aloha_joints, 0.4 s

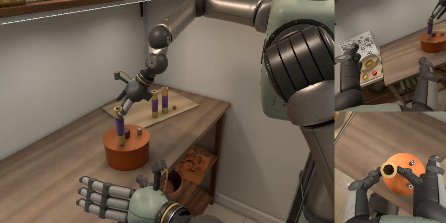R joints 96 22 -108 108 -56 -31 -120, 592 -5 248, 55 20 -81, 34 -94 -1, 26, tips 0 -24 145, 23 87 141, 0 19 146, -23 78 145. L joints -35 10 57 132 -63 12 105, 391 379 307, 91 -38 -16, -41 -82 -39, 126, tips 0 76 145, 23 -74 147, 0 -74 147, -23 -74 147. Torso joints 902. Base. Camera 151 740 722, 29 -83 -48, -94 -33 1
[-0.604, 0.174, 1.003, 2.296, -1.100, 0.210, 1.824, 1.00, 0.000, 0.076, 0.145, 0.023, -0.074, 0.147, 0.000, -0.074, 0.147, -0.023, -0.074, 0.147, 1.677, 0.392, -1.886, 1.884, -0.978, -0.547, -2.088, 0.20, 0.000, -0.024, 0.145, 0.023, 0.087, 0.141, 0.000, 0.019, 0.146, -0.023, 0.078, 0.145, 0.902, 0.000, 0.000, 0.000]

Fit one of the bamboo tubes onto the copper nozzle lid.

[-0.603, 0.174, 1.003, 2.295, -1.100, 0.210, 1.824, 1.00, 0.000, 0.076, 0.145, 0.023, -0.074, 0.147, 0.000, -0.074, 0.147, -0.023, -0.074, 0.147, 1.652, 0.390, -1.902, 1.871, -0.948, -0.569, -2.110, 0.08, 0.000, -0.016, 0.142, 0.023, 0.090, 0.139, 0.000, 0.008, 0.142, -0.023, 0.078, 0.145, 0.902, 0.000, 0.000, 0.000]
